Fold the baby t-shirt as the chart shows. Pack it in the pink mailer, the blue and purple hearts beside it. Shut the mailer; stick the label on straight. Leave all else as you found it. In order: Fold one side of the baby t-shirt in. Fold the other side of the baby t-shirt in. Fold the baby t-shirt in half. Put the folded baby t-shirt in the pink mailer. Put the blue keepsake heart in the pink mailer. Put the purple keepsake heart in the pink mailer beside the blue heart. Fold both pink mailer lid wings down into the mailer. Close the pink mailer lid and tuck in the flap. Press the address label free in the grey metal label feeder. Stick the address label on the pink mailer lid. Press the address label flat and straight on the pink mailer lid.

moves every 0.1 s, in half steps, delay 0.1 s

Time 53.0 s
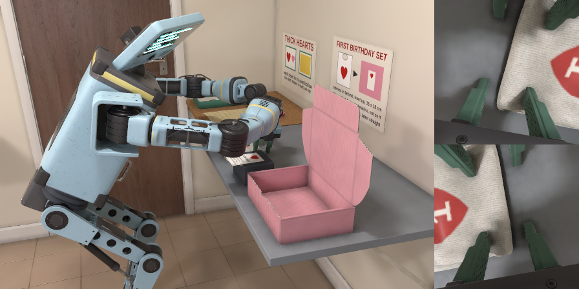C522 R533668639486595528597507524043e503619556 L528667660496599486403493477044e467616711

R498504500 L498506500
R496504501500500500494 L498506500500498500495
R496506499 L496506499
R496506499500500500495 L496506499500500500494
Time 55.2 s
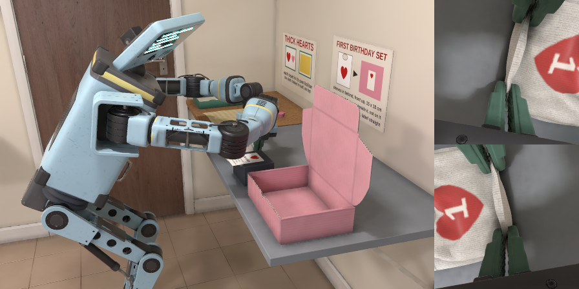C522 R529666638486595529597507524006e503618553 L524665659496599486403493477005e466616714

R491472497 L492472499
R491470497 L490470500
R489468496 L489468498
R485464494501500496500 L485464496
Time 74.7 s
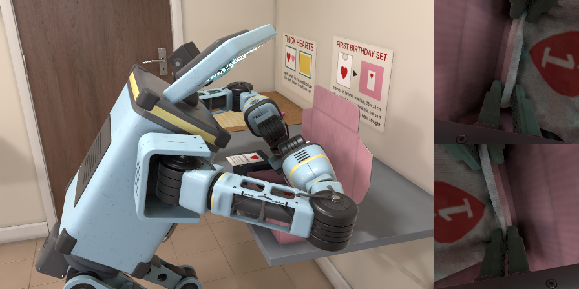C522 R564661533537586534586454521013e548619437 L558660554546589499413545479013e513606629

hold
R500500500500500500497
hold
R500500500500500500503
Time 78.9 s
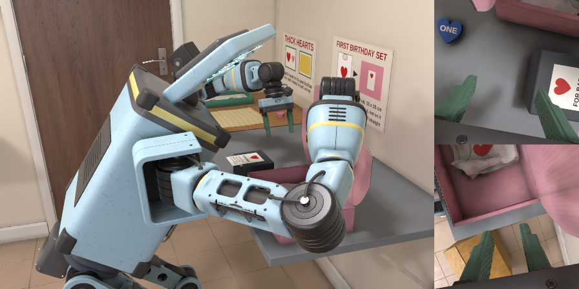C522 R561616487504596529598491516033e533600409 L547634600511595470403504477073e482604659

R512484449499494504497 L562530530495500505500
R514484451501496504500 L567528513496500503500e544502472
R511486460501498504500 L573528498496500503500
R505492481 L575524487498500502500
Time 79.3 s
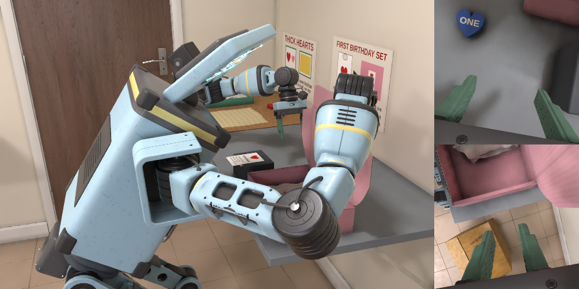C522 R564612476500596529598494519030e529601405 L560640607507594465403499477073e488607656

R501498496 L572526480498498502500
R500502500e498494498 L560526473496498503500
L545526468
L532526464500500500500
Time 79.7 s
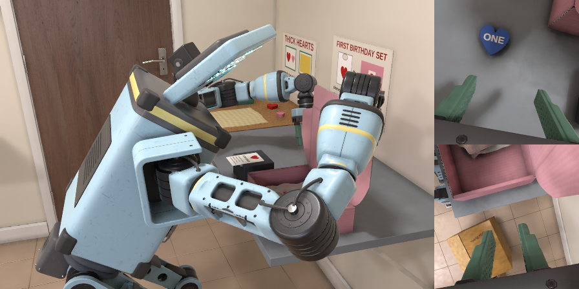C522 R565611474499596529598495519030e528600405 L575646603504593463403495477073e501608645

L524528459
L519528456
L514524463
L507512481
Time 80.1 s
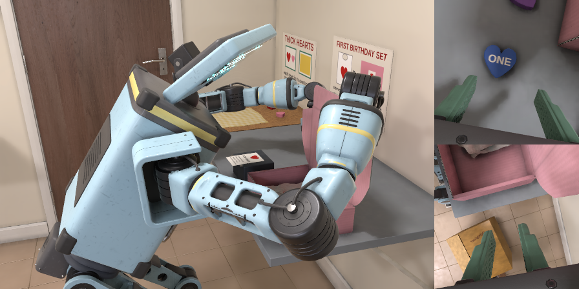C522 R565611474499596529598495519030e528600404 L581652595504593463403495477073e507611638

hold
hold
hold
L506512489500500498500
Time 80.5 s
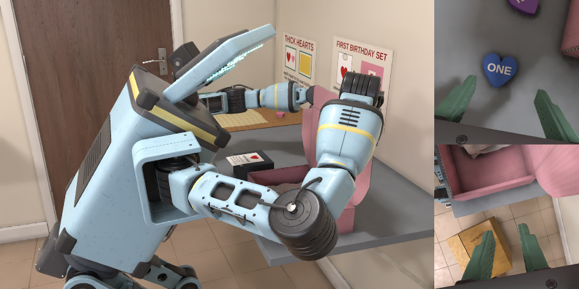C522 R565611474499596529598495519030e528600404 L582654592504593463403495477073e508612636

L514526477
L516532475501500496500
L513528480501500494500
L508526485501500496500
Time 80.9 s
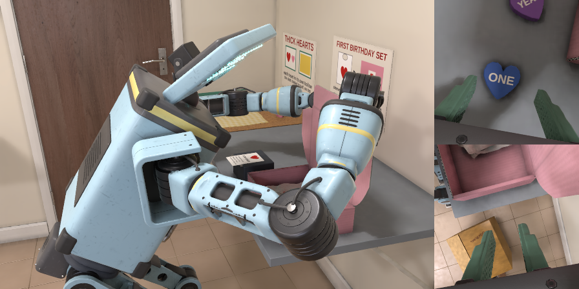C522 R565611474499596529598495519030e528600404 L585658589506593463403497477073e509614634

L506524489501500496500
L505520491e504502497
L503518495
L502516498
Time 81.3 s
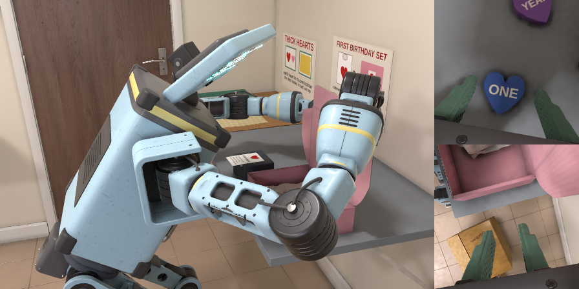C522 R565611474499596529598495519030e528600404 L586664586508593464403500477073e510616633

L500516498
L500510498
hold
hold
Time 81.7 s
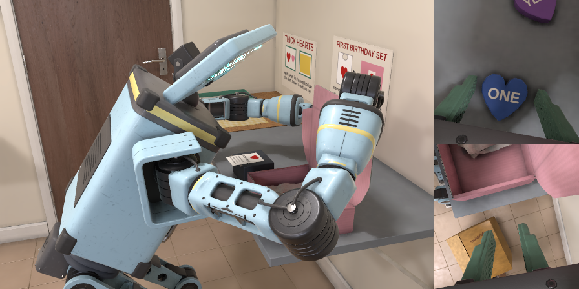C522 R565611474499596529598495519030e528600405 L586667585509593464403500477073e510617632

L500500500500500500496
hold
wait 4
L500500500500500500496
hold
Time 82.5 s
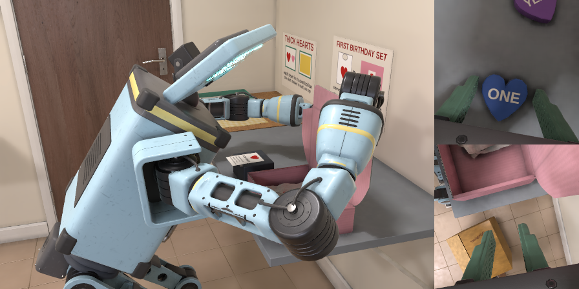C522 R565611474499596529598495519030e528600405 L586667585509593464403500477069e510618632

L500500500500500500496
hold
L500500500500500500496
hold
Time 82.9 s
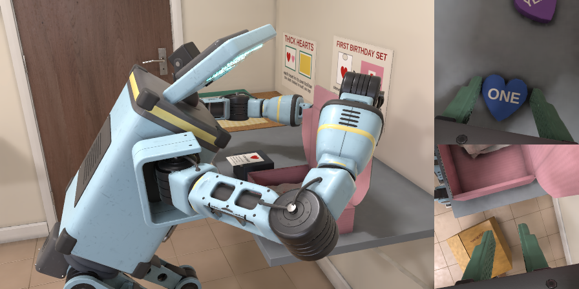C522 R565611474499596529598495519030e528600405 L586667585509593464403500477061e510618632

L500500500500500500496
hold
L500500500500500500496
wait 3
L497482509
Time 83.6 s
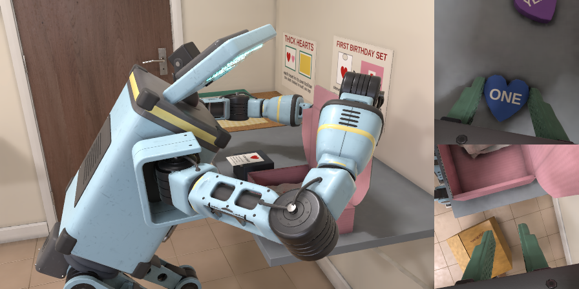C522 R565611474499596529598495519030e528600405 L586667585509593464403500477055e510617632

L495462517
L492456524
L490458526
L484460537
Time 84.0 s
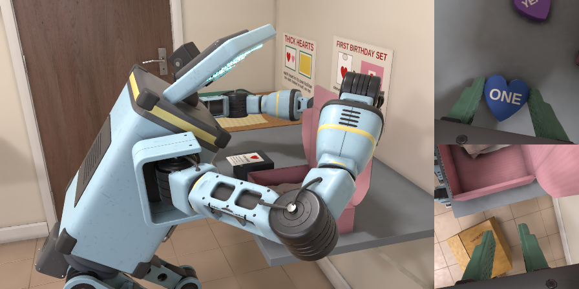C522 R565611474499596529598495519030e528600405 L585660589509593464403500477055e509615635

L476458551
L468458562e465476545
L462460565
L459464556
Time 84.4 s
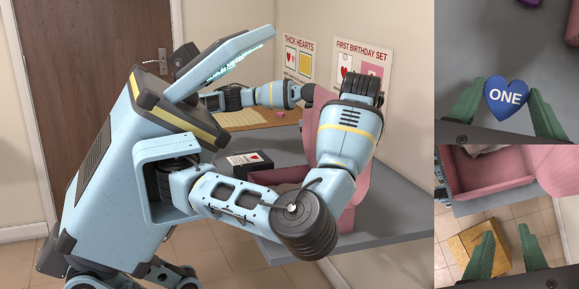C522 R565611474499596529598495519030e528600405 L580651599509593464403500477055e503611642

L458468540
L450472519
L442474504
L428478494
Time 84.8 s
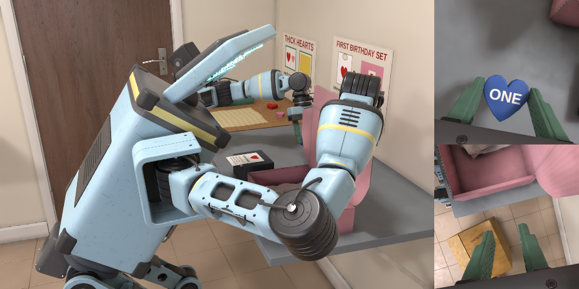C522 R565611474499596529598495519030e528600405 L570644608509593464403500477055e494608651

L419480489e446492538
L418482486e447490533
L424486483e450494529
L431490467
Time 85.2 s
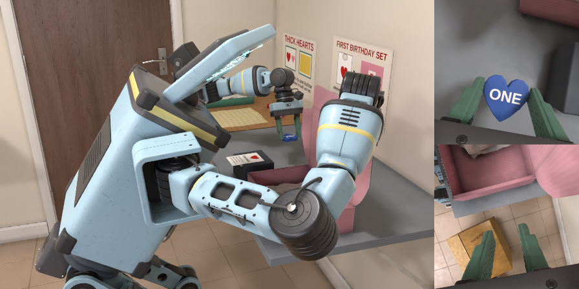C522 R565611474499596529598495519030e528600404 L553639606509593464403501477055e482607659

L441494449
L449494428
L458496410
L475496403498500500500e543492476
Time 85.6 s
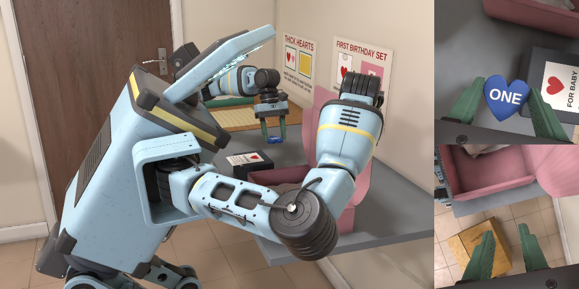C522 R565611474499596529598495519030e528600405 L540638595509593464403501477055e478606662

L492498406e555488466
L505500412e558488462
L514500414e565496452
L520500415e566496446
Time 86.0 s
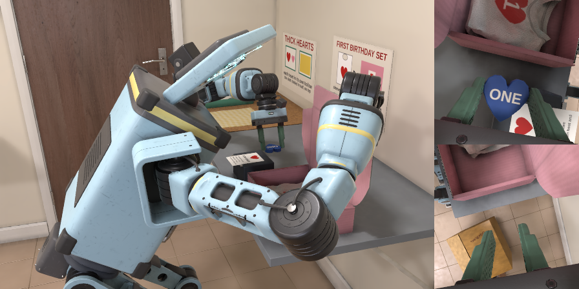C522 R565611474499596528598495519030e528600405 L537637575509593464403500477055e489604655

L524502413e565492440
L525500408
L525500408
L525502408
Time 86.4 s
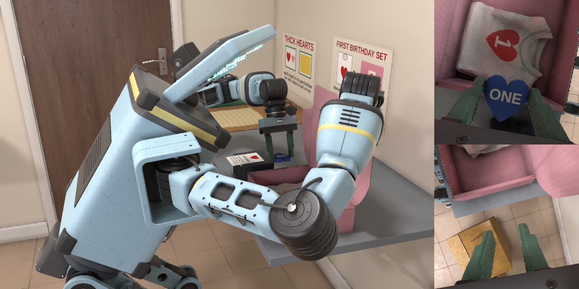C522 R565611474499596528598495519030e528600405 L542638555509593464403500477055e504603642

L525502410
L524502415e542490426
L525502419e535486429
L524502427
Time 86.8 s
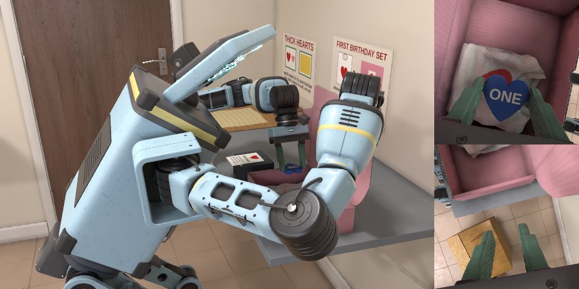C522 R565611474499596528598495519030e528600405 L548638535508593464403500477055e515602625

L521504433
L522512437
L526520441
L529532444
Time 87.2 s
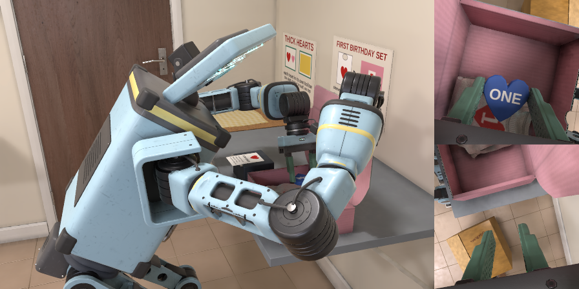C522 R565611474499596528598495519030e528600404 L553640520508593464403500477055e521601610

L526542449
L522544462
L516544475e504516475
L510544488
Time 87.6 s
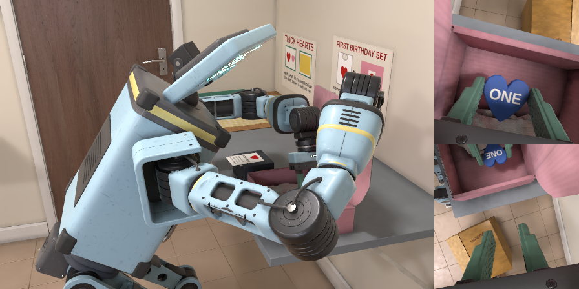C522 R565611474499596528598495519030e528600404 L559648509508593464403500477055e523606598

L505540495
L502540498
L502540500
L502536500
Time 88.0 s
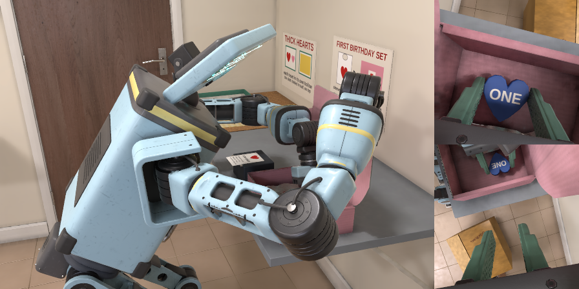C522 R565611474499596529598495519030e528600404 L560657507509593464403500476055e523610596

L500530500
L500522500
L500516502
L500512500
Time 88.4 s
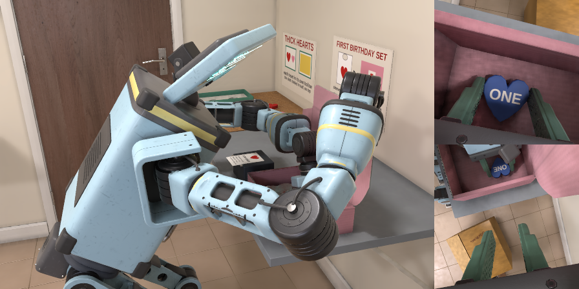C522 R565611474499596529598495519030e528600404 L560664507509593464403500476055e523614596

L500508500
L500504500
hold
hold
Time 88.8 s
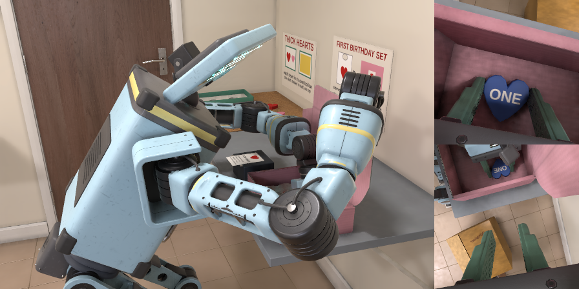C522 R565611474499596529598495519030e528600404 L560666507509593464403500476055e523615596

L500500500500500500511
hold
hold
hold
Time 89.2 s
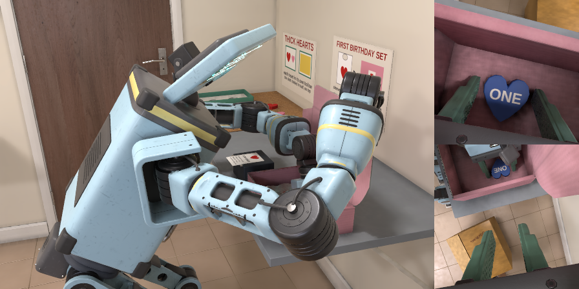C522 R565611474499596529598495519030e528600404 L560666507509593464403500476066e523615596

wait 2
L500480502
L498460502
L497452505e503468504
L495454505
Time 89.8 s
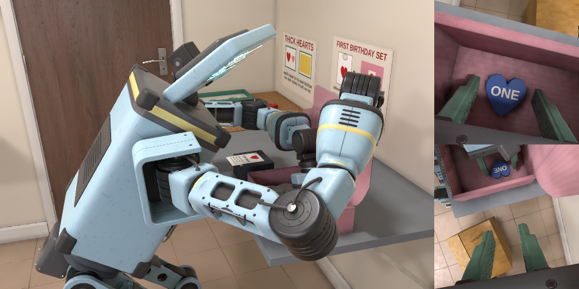C522 R565611474499596529598495519030e528600404 L560661507509593464403500476066e523613597

L495456507
L493458509
L489458518
L483456531
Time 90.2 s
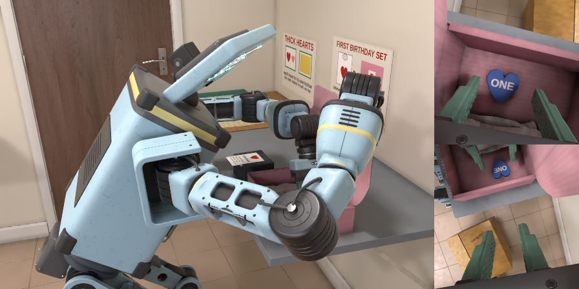C522 R565611474499596529598495519030e528600405 L559651509509593463403500476066e523607598

L475454545
L471458556e485472557
L472466564
L473474569
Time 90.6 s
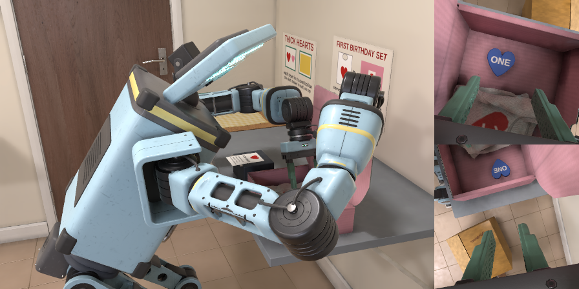C522 R565611474499596529598495519030e528600404 L553641520509593464403501476066e521602608

L474484571498502500500
L476490575496502501500
L475494581496502501500
L474496586496502501503e453504579
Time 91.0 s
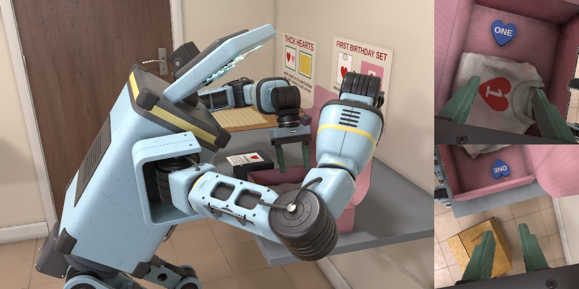C522 R565611474499596529598495519030e528600404 L547638536509592462403500477066e515602625

L475494592496502499500
L475494593496502499500
L475498593496502501500
L475498592496502501500
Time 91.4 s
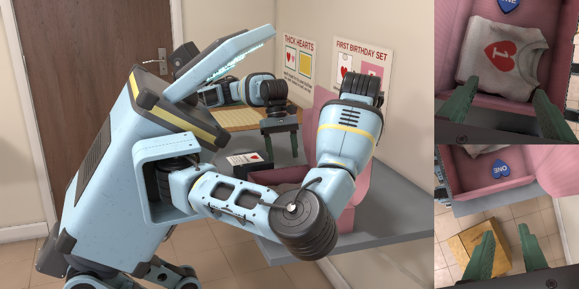C522 R565611474499596529598495519030e528600404 L541636557510590458402501478069e503604643

L479498589496502501500
L482500584496502501500e430506553
L490502587494504499500
L503504589491506497500
